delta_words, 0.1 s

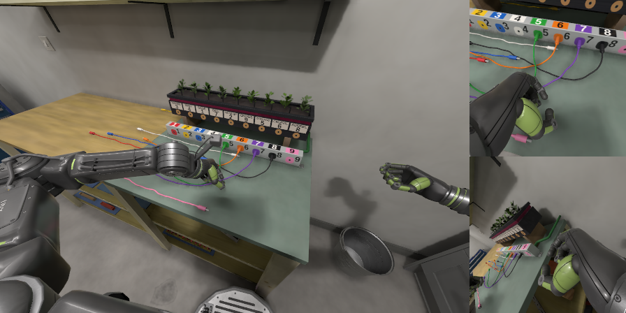R 472 388 326, -96 21 17, 17 1 98, 8, tips 17 30 106, 18 64 107, 6 44 74, -10 40 66, -22 39 60. L -39 428 334, 54 83 -14, 18 -27 -95, 9, tips 17 -30 107, 17 -65 108, 6 -43 74, -10 -40 66, -22 -40 59. Base. Camera 505, 0 68 74, 100 0 0

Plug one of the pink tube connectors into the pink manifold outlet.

R right 0 open 1t500499500i500500500m500500500r500501500l500500500 L left 22 near 13 tipaway 3 cw 9 tipleft 1 close 1t499500499i500500500m500500500r500500500l500500500 B500500500
